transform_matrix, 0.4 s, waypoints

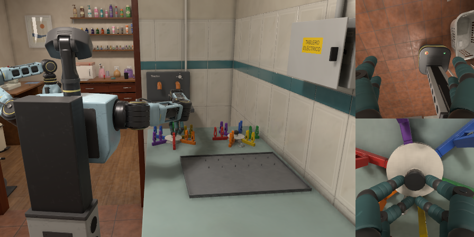R 608 -325 46, 0 0 -100, 88 47 0, 28, tips 18 -22 130, 19 22 131, -19 7 126, -19 -8 126. L 407 284 225, 0 0 -100, 0 -100 0, 112, tips 19 66 131, 19 -66 131, -19 -66 131, -19 66 131. Base. Camera -914 -487 582, 95 10 -28, 10 -100 -1
right matrix: -0.473 0.881 -0.002 0.608 0.881 0.473 0.004 -0.325 0.004 0.000 -1.000 0.046; gripper: 0.028; thumb: 0.018 -0.022 0.130; index: 0.019 0.022 0.131; middle: -0.019 0.007 0.126; ring: -0.019 -0.008 0.126
left matrix: 1.000 0.000 -0.001 0.407 0.000 -1.000 -0.002 0.284 -0.001 0.002 -1.000 0.225; gripper: 0.112; thumb: 0.019 0.066 0.131; index: 0.019 -0.066 0.131; middle: -0.019 -0.066 0.131; ring: -0.019 0.066 0.131
base: 0.000 0.000 0.000

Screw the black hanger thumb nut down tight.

right matrix: -0.951 0.309 -0.006 0.616 0.309 0.951 0.000 -0.314 0.005 -0.001 -1.000 0.048; gripper: 0.039; thumb: 0.018 -0.027 0.131; index: 0.019 0.028 0.132; middle: -0.019 0.025 0.131; ring: -0.019 -0.026 0.131
left matrix: 1.000 0.000 -0.001 0.407 0.000 -1.000 -0.001 0.284 -0.001 0.001 -1.000 0.225
